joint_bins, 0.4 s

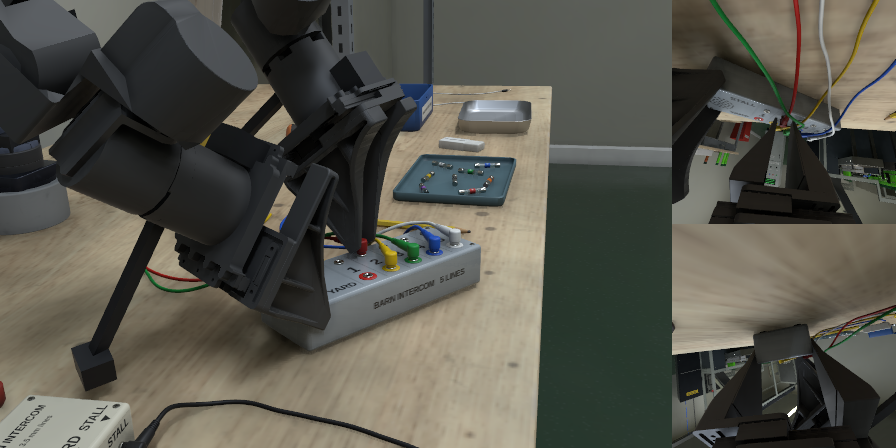R joints 6 2 138 -1 50 -35, 398 -173 29, 43 70 -57, -84 54 2, 65. L joints 51 39 71 38 111 31, 423 -90 54, 59 -15 -79, 25 97 0, 19. Camera 608 -634 272, -33 88 -34, 94 33 -4

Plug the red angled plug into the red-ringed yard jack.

128 128 128 128 128 128 186 128 128 127 129 128 127 0
